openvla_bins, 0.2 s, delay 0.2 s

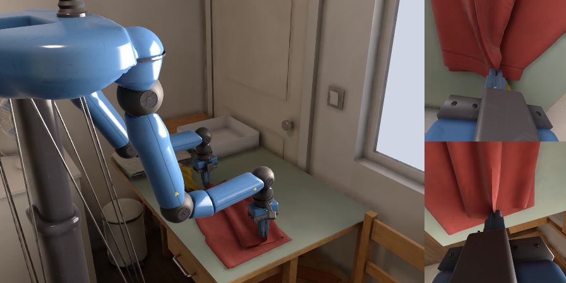R 180 320 1461, 6 90 43, 92 -22 33, 3. L -25 180 1788, 6 90 43, -85 27 -45, 3. Base. Camera 949, -2 -91 -41

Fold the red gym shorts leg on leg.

125 115 117 131 127 121 14 129 119 125 133 130 122 5 128 128 128
